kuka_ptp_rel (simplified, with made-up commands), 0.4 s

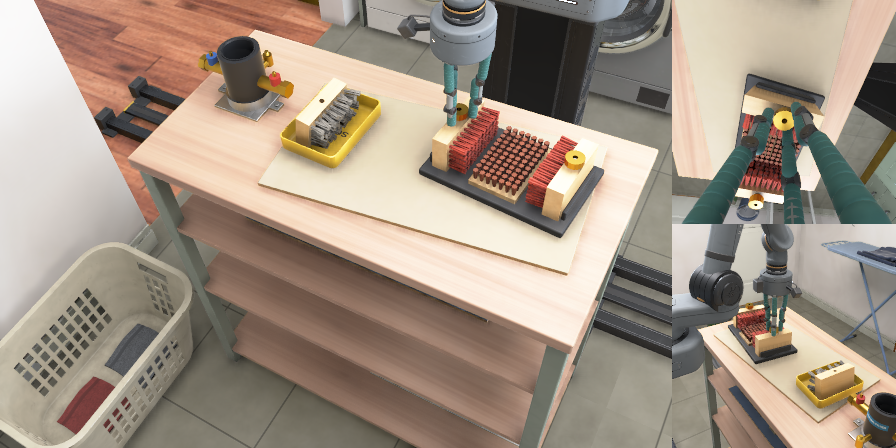R joints 14 -29 11 141 -9 33 -136, 430 22 115, -1 -1 -100, -61 -80 1, 31. Torso joints 809. Base. Camera 1275 370 961, -49 -38 -78, -50 86 -10

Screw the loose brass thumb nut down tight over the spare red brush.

PTP_REL {A1 -0.69, A2 1.53, A3 0.15, A4 -0.11, A5 0.62, A6 0.18, A7 5.61}
GRIP(25.4)
